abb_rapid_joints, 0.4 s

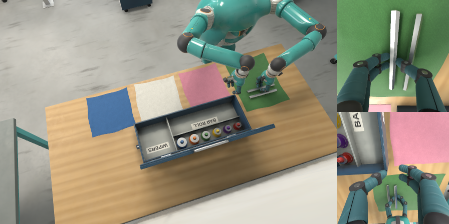R joints 138 73 -91 96 -68 92 52, 531 -212 133, 0 -1 -100, -100 0 0, 26, tips 0 -22 146, 12 21 147, -12 21 146. L joints 124 42 -82 89 -82 86 73, 526 10 19, 1 0 -100, 100 -2 1, 11, tips 0 14 145, 12 -14 146, -12 -14 146. Torso joints 341. Base. Camera 992 -702 1180, -38 10 -92, 29 96 -2
T_ROB_R: MoveAbsJ [138.1,72.7,-91.4,96.0,-68.2,92.0,51.7], vmax, fine, tool0;
T_ROB_R: g_MoveTo 25.9;
T_ROB_R: Set_thumb [0.0,-22.3,145.7];
T_ROB_R: Set_index [11.5,20.9,146.6];
T_ROB_R: Set_middle [-11.5,20.5,146.4];
T_ROB_L: MoveAbsJ [124.4,42.0,-82.2,89.1,-81.7,85.7,72.8], vmax, fine, tool0;
T_ROB_L: g_MoveTo 11.4;
T_ROB_L: Set_thumb [0.0,14.3,145.3];
T_ROB_L: Set_index [11.5,-14.3,145.9];
T_ROB_L: Set_middle [-11.5,-14.0,145.9];
Set_torso [340.9];
Set_base [0.0,0.0,0.0];

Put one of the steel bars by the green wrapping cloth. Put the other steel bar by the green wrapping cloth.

T_ROB_R: g_MoveTo 25.6;
T_ROB_R: Set_thumb [0.0,-21.8,145.7];
T_ROB_R: Set_index [11.5,20.6,146.5];
T_ROB_R: Set_middle [-11.5,20.6,146.3];
T_ROB_L: MoveAbsJ [124.4,42.1,-82.2,89.1,-81.7,85.7,72.8], vmax, fine, tool0;
T_ROB_L: g_MoveTo 19.1;
T_ROB_L: Set_thumb [0.0,18.1,145.7];
T_ROB_L: Set_index [11.5,-17.3,145.9];
T_ROB_L: Set_middle [-11.5,-18.7,146.2];
Set_base [0.1,-0.1,0.0];
